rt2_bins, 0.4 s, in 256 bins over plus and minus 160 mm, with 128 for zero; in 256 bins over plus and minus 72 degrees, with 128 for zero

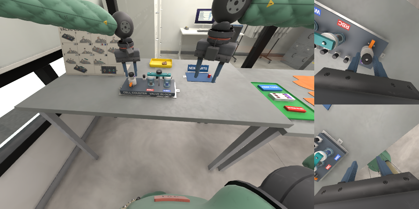R 476 -266 1022, 0 0 -100, -70 -71 0, 56. L 677 31 957, 0 0 -100, 2 100 0, 37. Camera 141 -16 1228, 71 -12 -69, -17 -99 0

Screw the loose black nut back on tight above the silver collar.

0 128 128 128 128 128 128 125 128 128 129 128 128 196 169
